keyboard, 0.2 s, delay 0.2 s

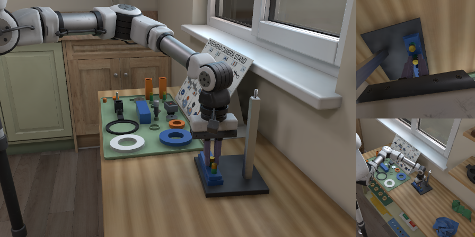R 92 434 754, 1 100 0, -99 1 -11, 13. Base. Camera 492, 0 39 92, 100 -1 0

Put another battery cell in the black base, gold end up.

> z15
